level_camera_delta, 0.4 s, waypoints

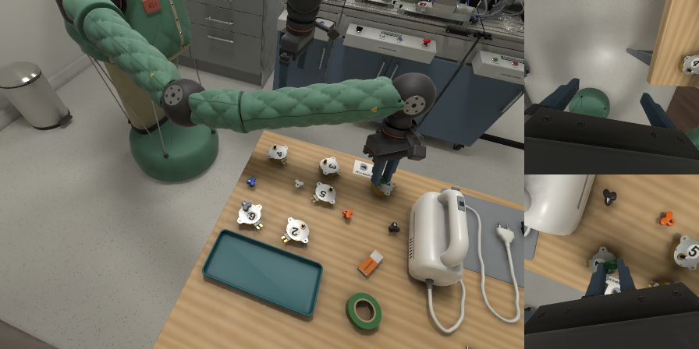R 318 513 375, 7 97 -25, -96 0 -27, 21. L 108 435 679, 0 100 0, -50 0 -86, 110. Camera 560, 4 81 59, 100 -5 0

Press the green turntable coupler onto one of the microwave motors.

R500503500500500500519 L500500500500500500500
